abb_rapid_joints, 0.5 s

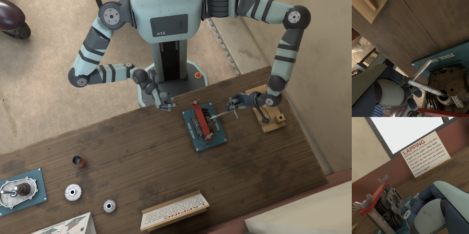R joints 49 45 58 131 -67 25 -70, 378 -16 101, 28 94 -17, 96 -29 -1, 0, tips 17 37 67, 15 40 104, 5 37 62, -8 34 55. L joints 124 51 29 99 25 -59 96, 438 197 136, 18 -94 -28, 68 -9 73, 0, tips 12 -52 97, 18 -36 103, 4 -25 95, -9 -37 47. Torso joints 770. Base. Camera 834 -45 1335, -31 2 -95, 13 99 -2
T_ROB_R: MoveAbsJ [49.4,44.8,57.7,130.9,-66.9,25.1,-69.8], vmax, fine, tool0;
T_ROB_R: g_MoveTo 0.0;
T_ROB_R: Set_thumb [17.4,37.2,67.3];
T_ROB_R: Set_index [14.7,40.1,104.2];
T_ROB_R: Set_middle [5.1,36.8,62.1];
T_ROB_R: Set_ring [-8.1,34.1,55.3];
T_ROB_L: MoveAbsJ [124.1,51.2,29.1,98.6,24.7,-58.8,96.3], vmax, fine, tool0;
T_ROB_L: g_MoveTo 0.0;
T_ROB_L: Set_thumb [12.4,-51.6,97.1];
T_ROB_L: Set_index [18.4,-35.6,102.7];
T_ROB_L: Set_middle [3.6,-24.5,94.7];
T_ROB_L: Set_ring [-8.6,-36.9,46.7];
Set_torso [770.4];
Set_base [0.0,0.0,0.0];

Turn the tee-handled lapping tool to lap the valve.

T_ROB_R: MoveAbsJ [49.2,44.6,57.7,131.2,-67.3,25.1,-70.5], vmax, fine, tool0;
T_ROB_R: Set_thumb [17.8,37.0,67.5];
T_ROB_R: Set_index [14.9,39.5,104.0];
T_ROB_R: Set_middle [5.2,36.8,62.0];
T_ROB_R: Set_ring [-8.1,34.1,55.2];
T_ROB_L: MoveAbsJ [102.8,50.6,46.9,78.4,28.9,-87.6,126.3], vmax, fine, tool0;
T_ROB_L: Set_thumb [19.5,-72.0,81.3];
T_ROB_L: Set_index [14.1,-21.2,94.0];
T_ROB_L: Set_middle [3.3,-23.4,93.8];
T_ROB_L: Set_ring [-8.5,-36.3,46.7];
Set_base [0.0,-0.1,0.0];
